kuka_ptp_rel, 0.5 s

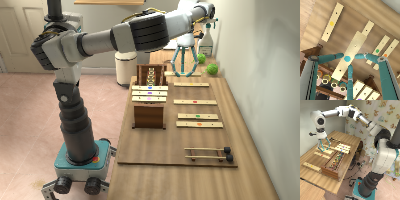R joints 117 22 -104 85 -72 85 -29, 560 9 163, 1 0 -100, -1 -100 0, 36, tips 0 -29 199, 19 12 198, -19 12 198. Torso joints 252. Base. Camera 433 -977 699, -2 82 -57, 100 3 0

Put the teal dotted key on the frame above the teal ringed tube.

PTP_REL {A1 4.08, A2 9.36, A3 0.80, A4 21.27, A5 0.81, A6 -1.36, A7 11.56}
GRIP(20.5)
SET_middle({middle_x -1.1, middle_y -1.1, middle_z 0.5})
SET_torso({t1 -0.9})
